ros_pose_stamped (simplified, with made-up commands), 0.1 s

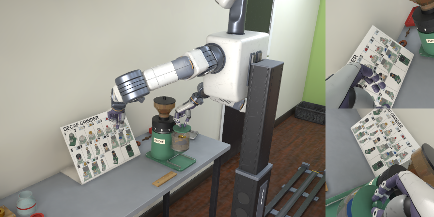R 327 -32 232, 0 -1 -100, 83 56 -1, 9, tips 15 35 124, 24 57 126, 7 60 125, -10 42 56, -22 42 51. L 442 319 292, 0 0 -100, -82 58 0, 29, tips 15 -24 124, 24 -69 125, 6 -69 125, -10 -40 66, -22 -39 60. Base. Camera -642 1353 961, 58 -73 -36, -77 -63 3
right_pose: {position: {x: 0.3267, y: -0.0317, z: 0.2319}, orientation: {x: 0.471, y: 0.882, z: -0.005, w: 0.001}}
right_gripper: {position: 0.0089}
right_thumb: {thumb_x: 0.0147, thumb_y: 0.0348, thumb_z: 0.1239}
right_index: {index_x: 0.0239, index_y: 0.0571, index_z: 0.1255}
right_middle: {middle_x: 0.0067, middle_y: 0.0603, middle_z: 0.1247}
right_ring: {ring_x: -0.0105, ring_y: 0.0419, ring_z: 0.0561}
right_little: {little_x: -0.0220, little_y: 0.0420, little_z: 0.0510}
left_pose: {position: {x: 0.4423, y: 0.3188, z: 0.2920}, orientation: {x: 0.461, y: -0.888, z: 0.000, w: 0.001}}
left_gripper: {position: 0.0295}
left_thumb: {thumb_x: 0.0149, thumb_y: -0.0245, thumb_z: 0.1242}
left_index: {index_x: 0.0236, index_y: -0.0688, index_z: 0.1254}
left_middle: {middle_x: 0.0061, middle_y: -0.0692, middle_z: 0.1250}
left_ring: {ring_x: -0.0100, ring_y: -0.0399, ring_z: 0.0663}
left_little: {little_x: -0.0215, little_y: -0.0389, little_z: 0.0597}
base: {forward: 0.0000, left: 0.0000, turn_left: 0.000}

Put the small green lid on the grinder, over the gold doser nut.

right_pose: {position: {x: 0.3270, y: -0.0262, z: 0.2161}, orientation: {x: 0.458, y: 0.889, z: -0.001, w: -0.002}}
right_gripper: {position: 0.0000}
right_thumb: {thumb_x: 0.0176, thumb_y: 0.0530, thumb_z: 0.1172}
right_index: {index_x: 0.0220, index_y: 0.0474, index_z: 0.1217}
right_middle: {middle_x: 0.0061, middle_y: 0.0518, middle_z: 0.1211}
right_ring: {ring_x: -0.0107, ring_y: 0.0421, ring_z: 0.0559}
right_little: {little_x: -0.0216, little_y: 0.0420, little_z: 0.0508}
left_pose: {position: {x: 0.4418, y: 0.3181, z: 0.2924}, orientation: {x: 0.460, y: -0.888, z: 0.000, w: 0.001}}
left_gripper: {position: 0.0296}
left_thumb: {thumb_x: 0.0146, thumb_y: -0.0245, thumb_z: 0.1243}
left_index: {index_x: 0.0237, index_y: -0.0693, index_z: 0.1253}
left_middle: {middle_x: 0.0056, middle_y: -0.0696, middle_z: 0.1251}
left_little: {little_x: -0.0213, little_y: -0.0389, little_z: 0.0598}
